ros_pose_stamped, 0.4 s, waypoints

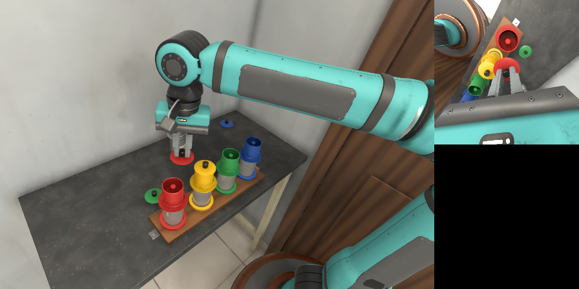R 424 304 227, 1 -1 -100, 50 86 0, 14. Camera 32 492 613, 62 -46 -63, -51 -85 12
pose: {position: {x: 0.4237, y: 0.3044, z: 0.2272}, orientation: {x: 0.261, y: 0.965, z: -0.002, w: 0.005}}
gripper: {position: 0.0144}

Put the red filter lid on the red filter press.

pose: {position: {x: 0.3882, y: 0.3440, z: 0.2055}, orientation: {x: 0.261, y: 0.965, z: 0.000, w: 0.001}}
gripper: {position: 0.0002}
